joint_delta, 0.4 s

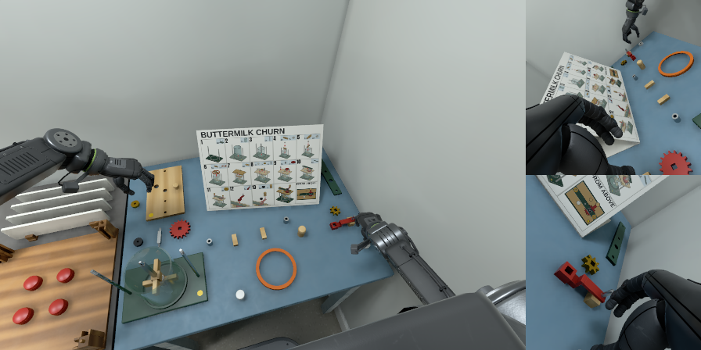R joints -19 30 1 93 3 -38 21, 386 -418 70, 1 -23 -97, 99 -16 4, 39, tips 12 13 105, 20 65 105, 6 65 105, -8 34 55, -18 33 50. L joints 77 35 -104 51 139 -61 -88, 584 210 253, -5 -4 -100, -8 100 -3, 31, tips 12 -17 105, 20 -61 105, 6 -61 105, -8 -34 55, -18 -33 50. Torso joints 927. Base. Camera 126 -19 811, 60 -15 -79, -25 -97 0

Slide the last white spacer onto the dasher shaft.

R487491517472486500511501t500500500r500500500l501500499 L500499500499500500500500t500500500i500499500m500500500r500500499l500500500
